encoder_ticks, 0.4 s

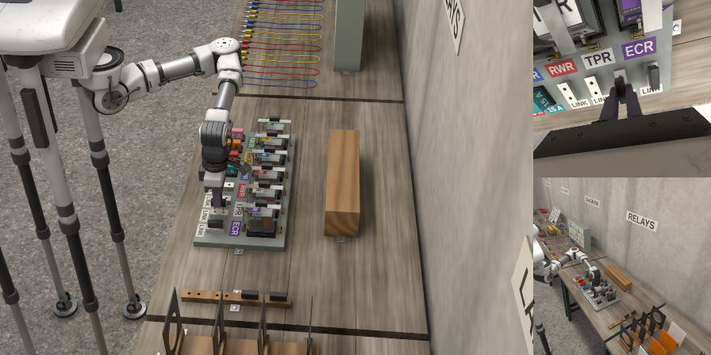R joints -36 94 92 128 88 86 88, 570 -179 79, -1 0 -100, 0 -100 0, 14. Torso joints 672. Base. Camera 854 -1577 1312, -8 77 -63, 100 10 -1
1639,3115,3093,3509,3045,3028,3045,14,672,0,0,2048

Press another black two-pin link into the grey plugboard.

1642,3097,3130,3508,3082,3009,3044,0,672,0,0,2048
